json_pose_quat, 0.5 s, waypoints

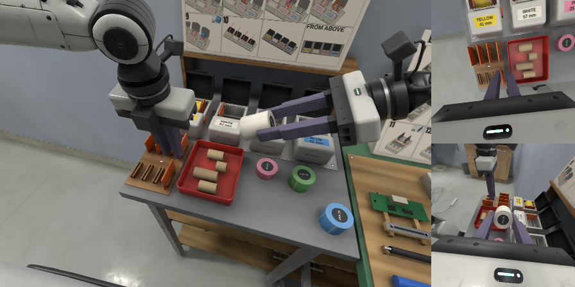R 450 -20 155, 5 86 -50, 100 -6 0, 50. L 400 169 83, 11 -1 -99, -6 -100 0, 16. Base. Head 12 49. Camera 147 16 425, 65 14 -75, 21 -98 0
{"right": {"position": [0.450, -0.020, 0.155], "rotation": [0.343, -0.631, -0.595, -0.362], "gripper": 0.050}, "left": {"position": [0.400, 0.169, 0.083], "rotation": [0.002, 0.998, -0.028, 0.056], "gripper": 0.016}, "base": [0.000, 0.000, 0.000], "head": [0.213, 0.848]}

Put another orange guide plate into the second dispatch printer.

{"right": {"position": [0.449, -0.020, 0.155], "rotation": [0.342, -0.631, -0.595, -0.362], "gripper": 0.040}, "left": {"position": [0.371, 0.179, 0.070], "rotation": [0.001, 0.998, -0.028, 0.052]}}
